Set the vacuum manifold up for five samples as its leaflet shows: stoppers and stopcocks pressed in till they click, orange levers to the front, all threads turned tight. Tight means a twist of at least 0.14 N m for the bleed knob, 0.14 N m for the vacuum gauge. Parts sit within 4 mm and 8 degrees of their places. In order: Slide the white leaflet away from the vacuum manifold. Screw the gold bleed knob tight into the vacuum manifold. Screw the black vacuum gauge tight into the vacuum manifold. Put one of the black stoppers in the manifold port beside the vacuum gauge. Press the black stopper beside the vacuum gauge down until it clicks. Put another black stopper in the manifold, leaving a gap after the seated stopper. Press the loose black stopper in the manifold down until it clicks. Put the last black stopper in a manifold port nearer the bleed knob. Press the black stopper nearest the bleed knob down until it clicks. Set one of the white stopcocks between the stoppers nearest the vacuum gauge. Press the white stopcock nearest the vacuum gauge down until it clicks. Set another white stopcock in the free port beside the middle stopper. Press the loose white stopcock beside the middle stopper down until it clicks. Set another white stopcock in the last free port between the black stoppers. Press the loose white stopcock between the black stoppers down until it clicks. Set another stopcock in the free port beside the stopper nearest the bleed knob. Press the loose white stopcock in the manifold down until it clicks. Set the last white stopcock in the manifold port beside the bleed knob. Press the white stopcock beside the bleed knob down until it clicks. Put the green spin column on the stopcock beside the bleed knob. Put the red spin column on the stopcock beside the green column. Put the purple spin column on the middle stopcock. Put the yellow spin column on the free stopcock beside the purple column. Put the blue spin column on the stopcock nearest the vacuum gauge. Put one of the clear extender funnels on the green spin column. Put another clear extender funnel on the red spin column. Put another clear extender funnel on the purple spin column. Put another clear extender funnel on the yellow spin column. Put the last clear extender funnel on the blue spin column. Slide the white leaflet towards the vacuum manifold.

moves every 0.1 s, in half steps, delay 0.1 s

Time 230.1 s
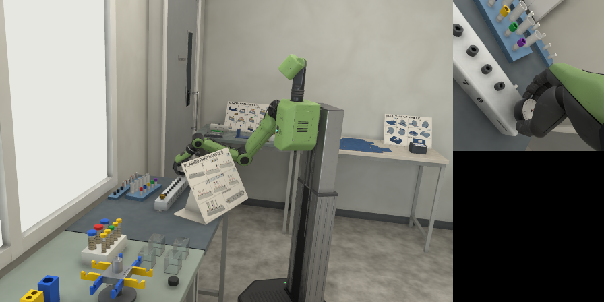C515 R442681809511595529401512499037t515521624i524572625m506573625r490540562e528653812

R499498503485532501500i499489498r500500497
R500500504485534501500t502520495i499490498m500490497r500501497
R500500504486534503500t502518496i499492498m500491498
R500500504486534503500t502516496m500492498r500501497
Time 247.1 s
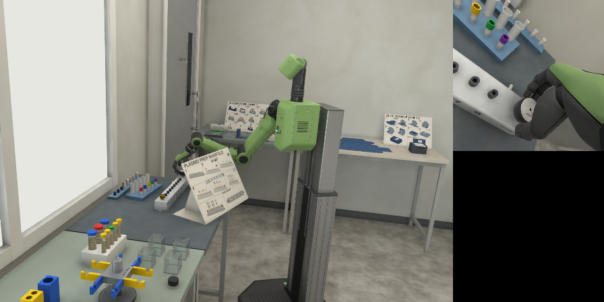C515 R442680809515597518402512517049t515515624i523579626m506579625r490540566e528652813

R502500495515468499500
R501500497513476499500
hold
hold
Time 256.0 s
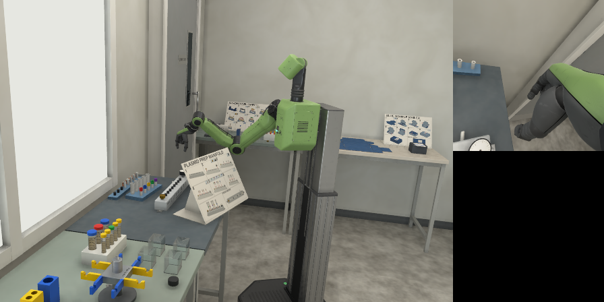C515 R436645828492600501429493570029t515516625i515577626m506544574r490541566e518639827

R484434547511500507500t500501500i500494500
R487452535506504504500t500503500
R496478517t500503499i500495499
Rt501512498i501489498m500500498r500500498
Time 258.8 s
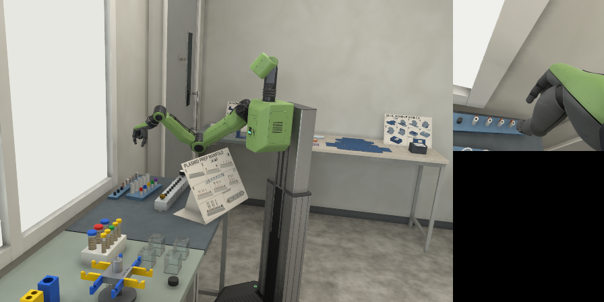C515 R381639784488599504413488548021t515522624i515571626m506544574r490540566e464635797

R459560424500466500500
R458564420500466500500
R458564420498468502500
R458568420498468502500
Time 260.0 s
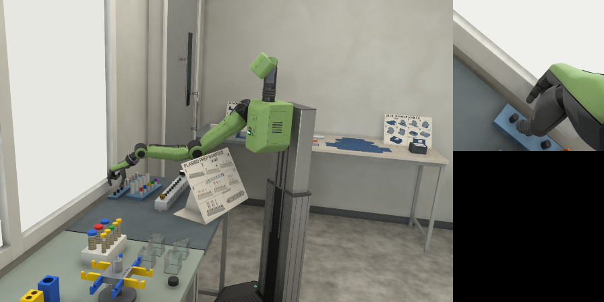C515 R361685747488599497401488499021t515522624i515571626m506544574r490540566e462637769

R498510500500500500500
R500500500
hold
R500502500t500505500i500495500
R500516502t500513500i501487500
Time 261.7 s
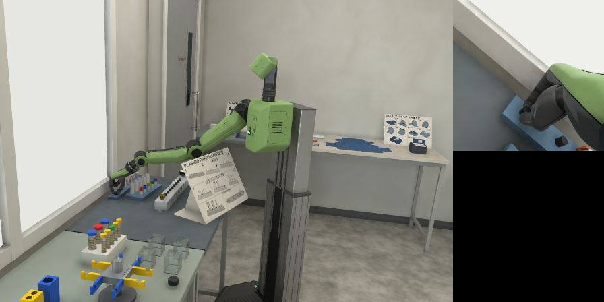C515 R361693747488599497401488498001t515534624i516557626m506544568r490540561e461636768

R502468502502502498500t501509498i501490497m500500497r500501497
R512458514506502489500t502512496i502489496m500500497
R525454528512502476500m500500497r500501498
R533442539515506471500t502510497i502490496m500501498r500501499
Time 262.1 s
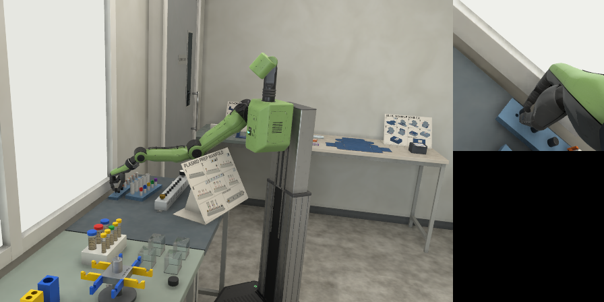C515 R363686749494600500400494499002t515534624i516557626m507544565r490541557e461636769

R534428547514510471500m500501498r500501499
R537420555510516476500t501512496i502487495r500501499
R540418560507520483500t501513496r500501499
R544426568506524489500
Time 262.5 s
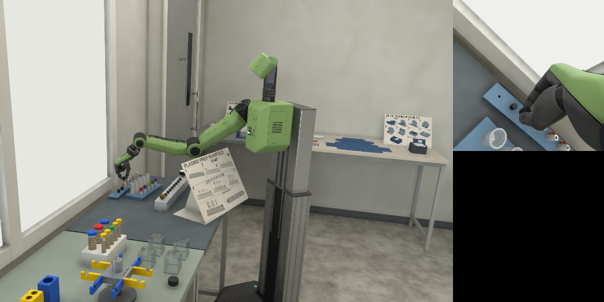C515 R372671759513599508401512508002t515534624i516558625m507545563r490543556e459633775

R547434575507526493500
R552444581508528499500
R556454584509530505500
R561464587512530510500
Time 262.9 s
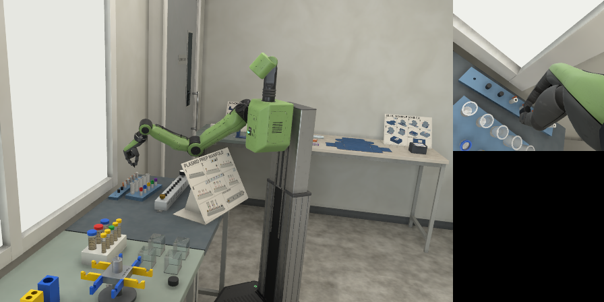C515 R382657775517598511405513528002t515534624i516558625m507545563r490543556e463636787

R563476589512530514500
R571488586515526520500
R576498581518520523500
R584512567517512528500
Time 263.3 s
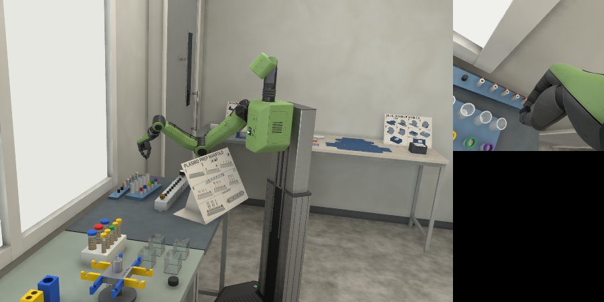C515 R396653793507598518412498547002t515534624i516558625m507545563r490543556e475641807

R589526550515502528500
R595540521508494523500
R593548499499488516500
R590556483491488508500
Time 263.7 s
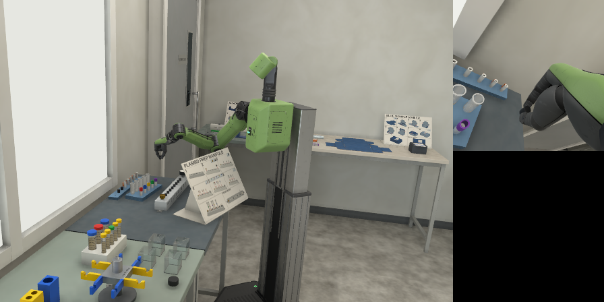C515 R415659802488596525414477546002t515534624i516558625m507545563r490543556e496638830

R587560475484492501500
R579560475479500497500
R571556476477506496500
R556546481479510495500
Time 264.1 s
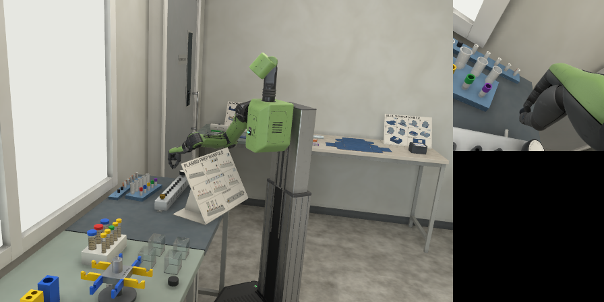C515 R433671797485598513413481545002t515534624i516558625m507545563r490543556e510636838

R540532485483510495500
R523518490491508497500
hold
hold
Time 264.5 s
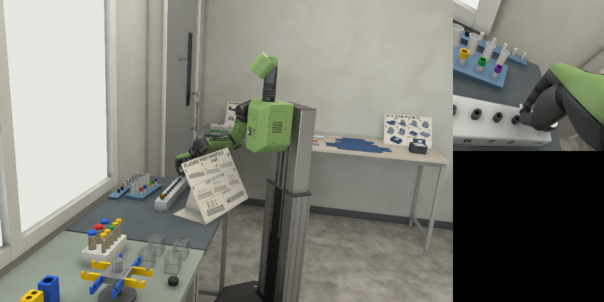C515 R440677794488599504415488552002t515534624i516558625m507545563r490543556e514637837

R500502500
R500502500500500500500
hold
hold
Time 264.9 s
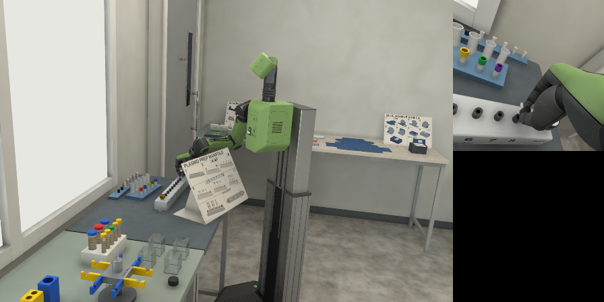C515 R440677794488599504415488552002t515534624i516558625m507545563r490543556e514638837

R500504500500496500500
R502510500500492500500
R502514500500492500500
R500512500500492500500
R500510500500494500500
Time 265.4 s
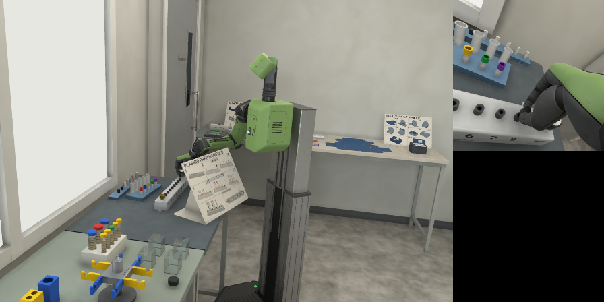C515 R440680794488599503413488548002t515534624i516558625m507545562r490543556e515636839

R500508500500494500500
hold
hold
hold
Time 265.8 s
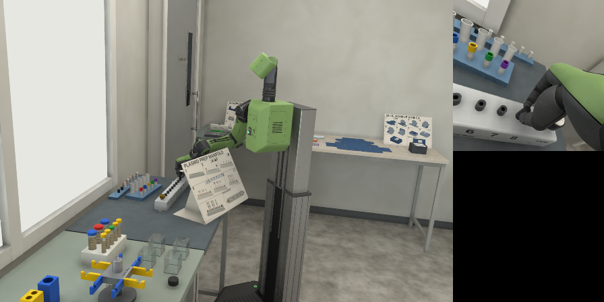C515 R440681795488599503411488545002t515534624i516558625m507545562r490543556e516635840

Rt501507498i501493498
R500502500500498500500t501500500i500499500
Rt500498500i500501500
R500500500500500500500t500497500i500502500
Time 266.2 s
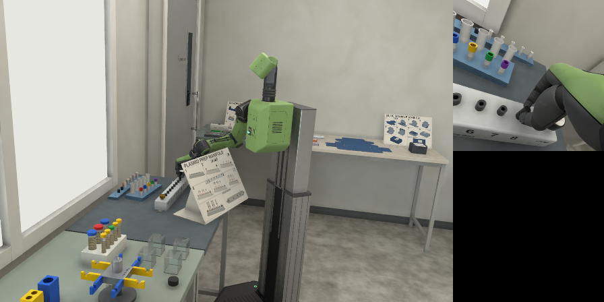C515 R440681795488599503411488544003t515534624i516559626m507545562r490543556e516635840

R500490498500506500500t500496500i500503499
R500482498500514500500t500493500i499508499m500500502r500499502
R498480502500522498500t500495500i499507500m500497504r500498506
R497484505499526496500m500500505r500498508
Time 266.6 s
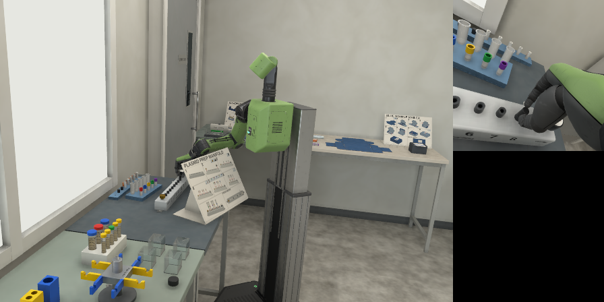C515 R440679795488599503414488550012t515528624i515565625m507545564r490542557e515638837

R497488507499528496500m500498506r500498506
R495490509499528494500m500500507r500499504
R491492510499526494500r500500503
R489498510499524496500m499501504
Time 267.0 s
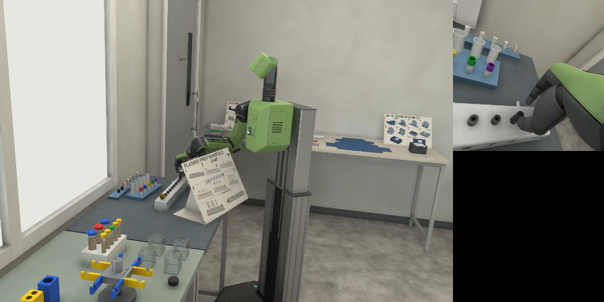C515 R439676796493600505426491567014t515526624i515568626m507543571r490540564e511644831

R488502512499524496500
R490504512499522496500
R493508509
R499512506
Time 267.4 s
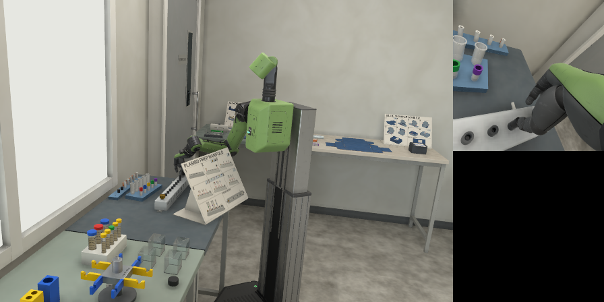C515 R437677798496600505438494578014t515526624i515568626m506543574r490541566e507646827

R503516508
R504520512
R502520514
hold
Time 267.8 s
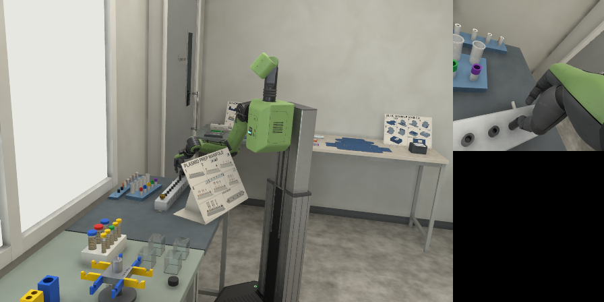C515 R438678798496600504438494578011t516529623i515568626m506543574r490541566e508646827

Rt498496502
Rt498494503
R497514517502502498500t499488503i500504500
R496500511504504497500t499486503
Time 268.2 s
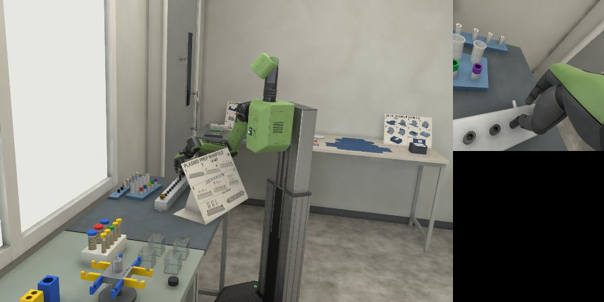C515 R438678797496600504438494578009t515531623i515568626m506543574r490541566e508646826

R491484506504506497500t499484502
R469474497502500500500t499484502
R446470493502496502500t500497500
R421474501t501504499
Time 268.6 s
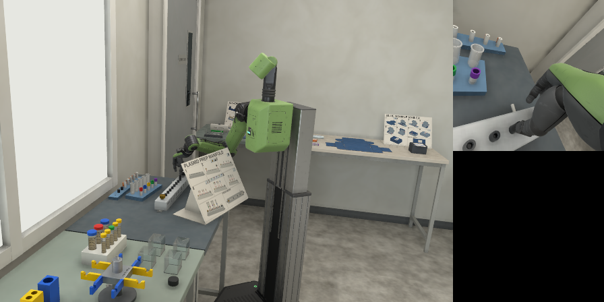C515 R433674797497600505439495579027t514515626i515571626m506543574r490541566e502647823

R403482514502502500500t501506499
R393486528502502498500
R394488536503500495500
R396488535504492497500
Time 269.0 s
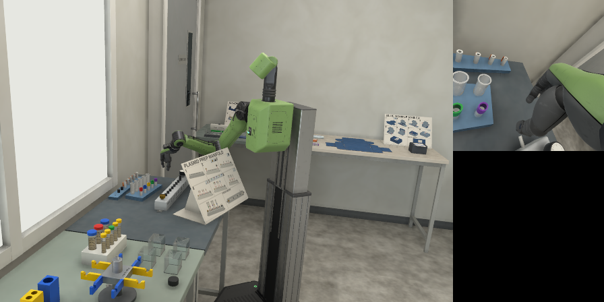C515 R412671801499600506439494579022t515521625i515571626m506543574r490541566e487645815

R398488531504484497500
R400488519504474497500
R407490503504466497500
R424492484504464499500
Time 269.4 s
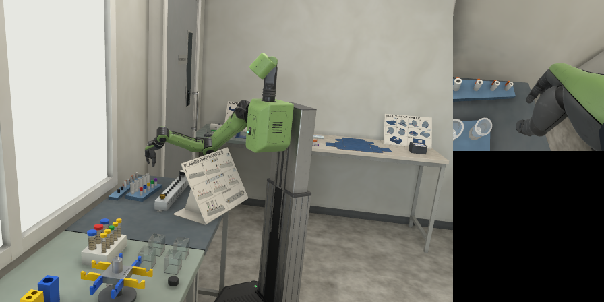C515 R391668806502600509429495570021t515521625i515571626m506543574r490541566e475640808

R440492467504464499500
R455494451504462499500
R464496441504462501500
R473498434504462499500
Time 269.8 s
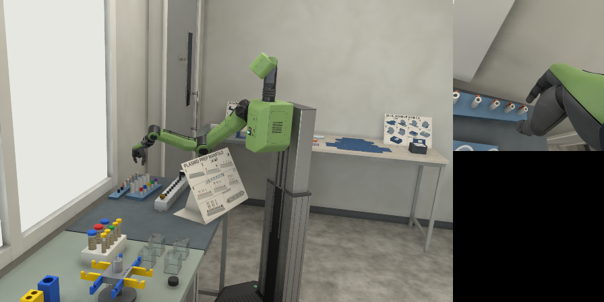C515 R378667799500599512412495548021t515521625i515571626m506543574r490541566e469639800

R478500427504464499500
R483502422504464499500
R485504419504464499500
R484508415504464499500
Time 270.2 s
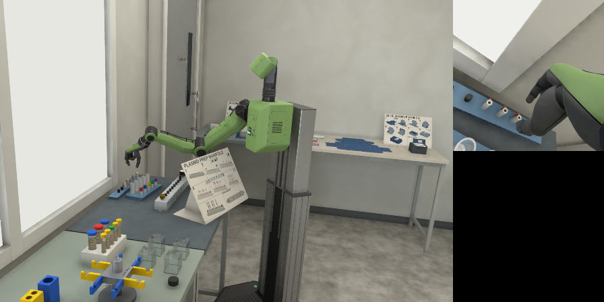C515 R374667783498599515403494522021t515521625i515571626m506543574r490541566e467640790

R481512412504464501500
R475524411504464501500
R470536414502466502500
R466554431502472500500
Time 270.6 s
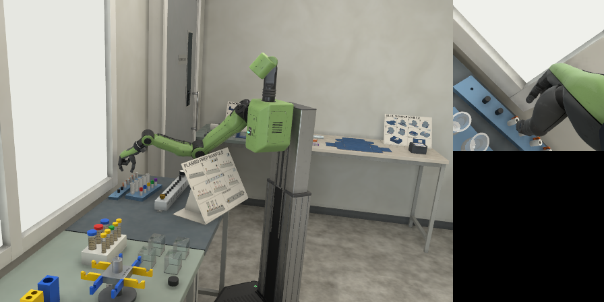C515 R369671765493598517400494495021t515521625i515572626m506543574r490541566e464639778

R468566453502480500500
R478564475500488502500
R490554489500494502500
R497530496
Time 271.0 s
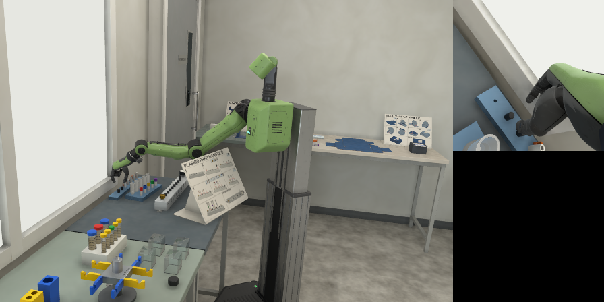C515 R363684756491598517402494482021t515521625i515572626m506543574r490541566e462636772

R500510500
hold
R500500500500500500500
hold
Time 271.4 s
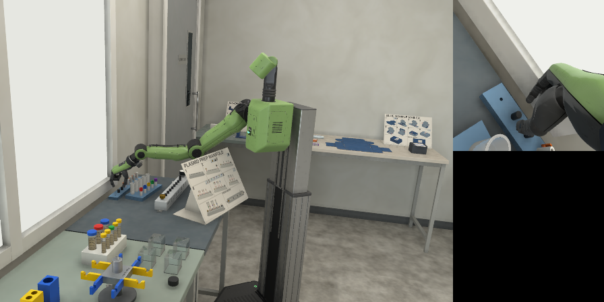C515 R362686756491598517402494481021t515521625i515572626m506543574r490541566e462636772

R500502500t500505500i500494500
R504516501t500513500i501487500
R507530503i501487500
R505530503500498500500i500493499
R502522502t500506499i500496499
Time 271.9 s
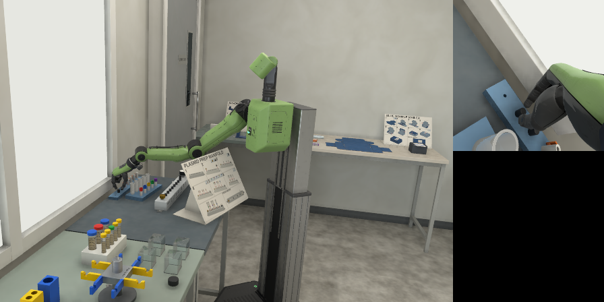C515 R363691757491598517402494481004t515533625i516559626m506543574r490541566e462637772

R500514500t500503498i500495498
Rt501508497i502490497m500500497r500500498
Rt501508497i502488496r500500497
R502500500t501509497i502488496m501500497
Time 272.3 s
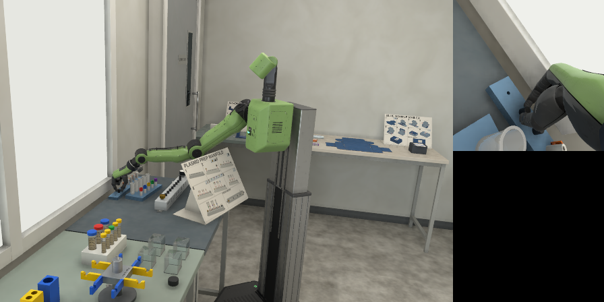C515 R363693757491598516402494480002t515534624i516558625m506544572r490541564e462637771

Rt501511497m501500497r500500497
Ri502488496m500500497r500500497
Rm500500497
R500496500m500500497r500500497
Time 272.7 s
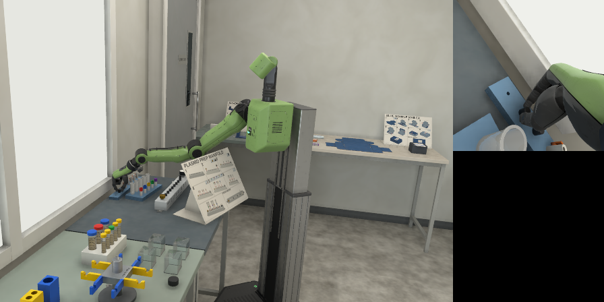C515 R363693757491598516402494480001t515534624i517557625m506544569r490541561e462637771

R500484500
R500468500502500500500t502512496m500500497r500501497
R507452507509496492500
R516444514518490485500m500500497r500501498
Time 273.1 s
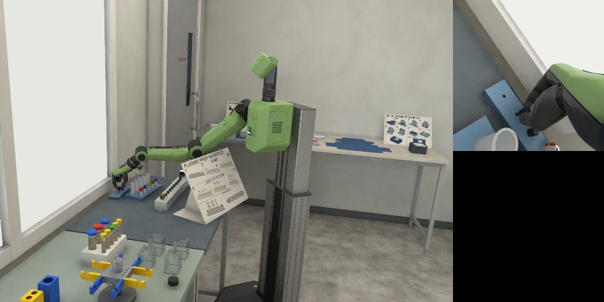C515 R364687757493598519402497479001t515534624i517557625m507544565r490541557e462637772

R524430520523484480500
R530420523525484478500
R533412529521486482500m500501499r500501499
R534410535518490489500
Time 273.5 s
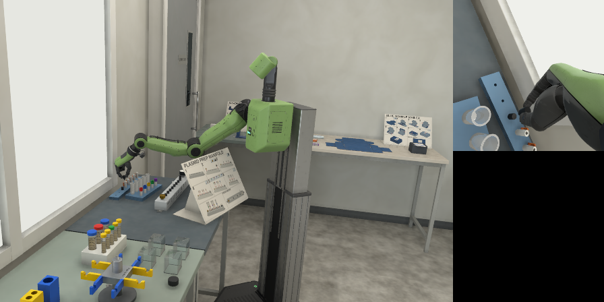C515 R370670763503594535406514470001t515534624i517557625m507544563r490542556e460634774

R534412545515496495500
R535418553512504502500
R537428563508514511500
R539436566505520517500
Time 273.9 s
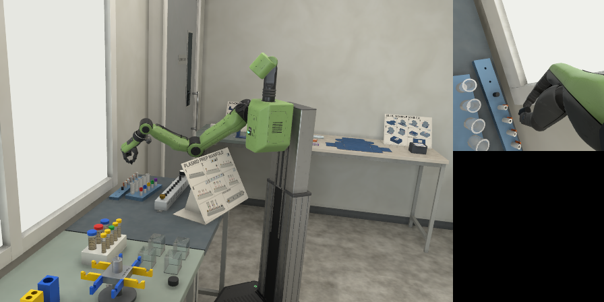C515 R378653774502590543405515473002t515534624i517558625m507545563r490543556e461635782

R536454561503520518500
R532474549501520516500
R529484542500518514500
R533486541500518514500
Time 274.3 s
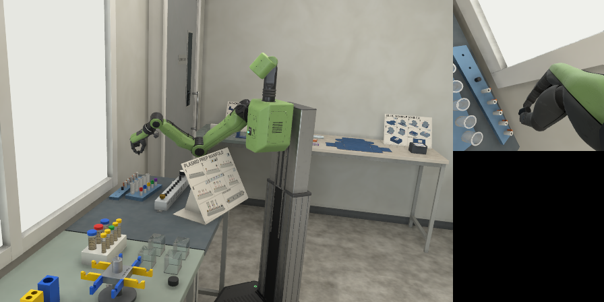C515 R385645785496590544401502487002t515534624i517558625m507545563r490543556e466638794

R553492548499522516500
R574500553499526518500t503511497
R588518544499524516500
R589536526496518511500
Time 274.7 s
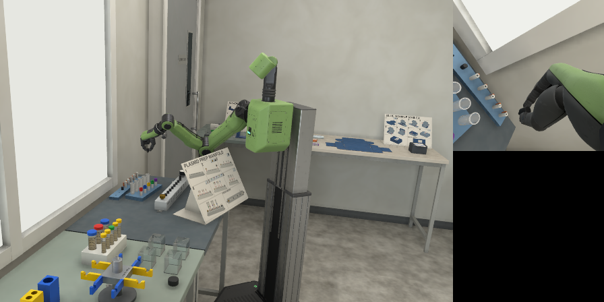C515 R399646794492589544401489504002t516534624i517558625m507545563r490543556e478641811

R586552504494510503500
R579560489494504499500
R575566475489498496500
R571566466487494494500
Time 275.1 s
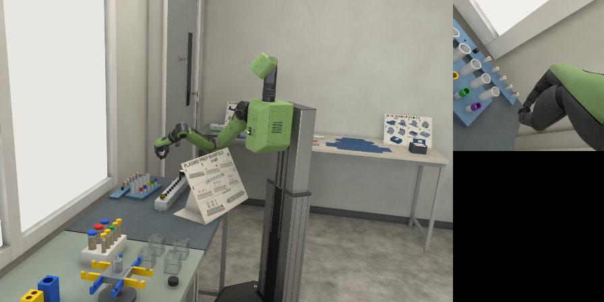C515 R416658793492592540401488509002t516534624i517558625m507545563r490543556e493645820

R568566458485492494500
R563562453483490495500
R557556450481490495500
R549548453481490495500
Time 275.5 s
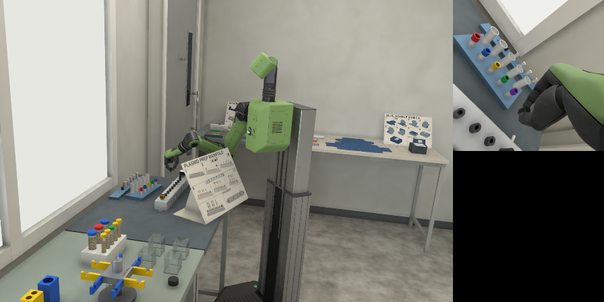C515 R430671783493596527400492503002t516534624i517558625m507545563r490543556e506651820

R540536461483492497500
R531526468488494498500
R517514481
hold
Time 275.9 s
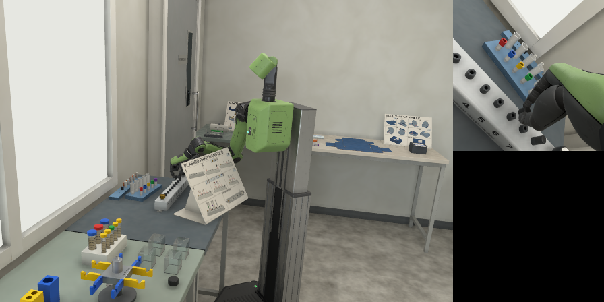C515 R437677777494598519400494499002t516534624i517558625m507545563r490543556e514654818

R499502496498500500500
hold
R500500500
hold
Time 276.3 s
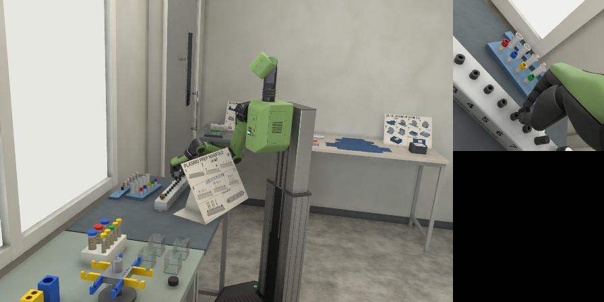C515 R437677776494598518400494499002t516534624i517558625m507545563r490543556e514654818

R500504500500498500500
R500510500
R502514500500496500500
R500512500
R500510500500498500500
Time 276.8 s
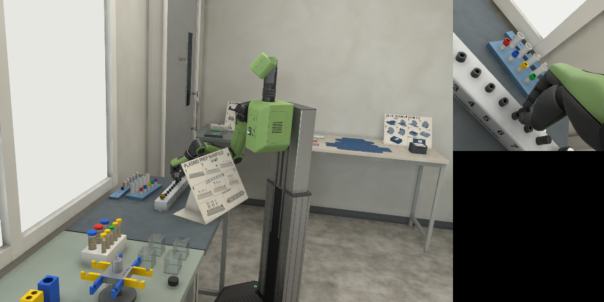C515 R437679776493598518400494497002t516534624i517558625m507545563r490543556e516654819

R500508500500498500500
hold
hold
hold
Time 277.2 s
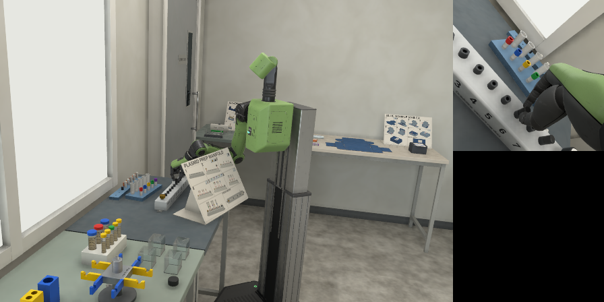C515 R437681776493598518400494496002t516534624i517558626m507545563r490543556e516654819

R500500498t501505499i501493498
R500502498t500499500i500499500
Rt500498500i500501500
Rt501497500i500502500
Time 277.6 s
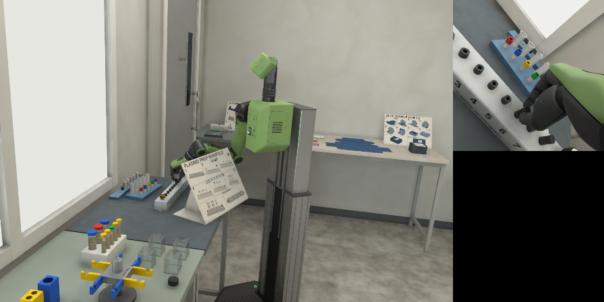C515 R437681776493598517400494496004t515533624i516559626m507545563r490543556e516654819

R500490500500502500500t501497500i500504500
R500482500500506500500t500494500i499508500m500500502r500499502
R496482503496518499500t500496500m500497504r500499505
R495488507491528495500t499497500m500500505r500499506
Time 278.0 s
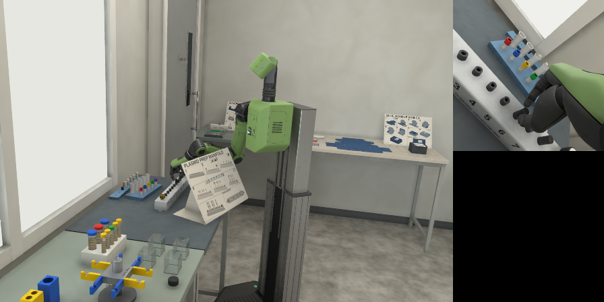C515 R437679776494598517400494499011t516528624i516565626m507545564r490542557e514654818

R493488509489534496500m500500506r500499506
R491490510488534498500m500500506r500499505
R489494510488534500500m500500505r500499504
R487500510488534500500m500499503
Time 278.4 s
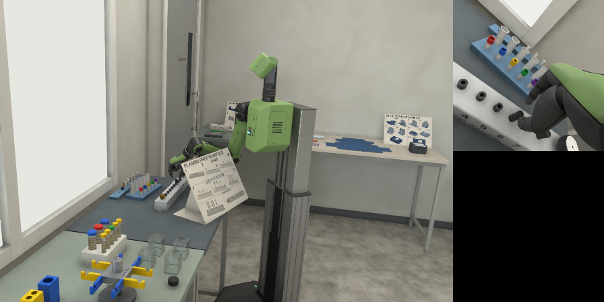C515 R435677778499600509403497524014t515527624i516568626m507543571r490541564e510654816

R485502509488534500500m499500502
R487504508488530500500
R493506505494518501500
R499510504498504500500
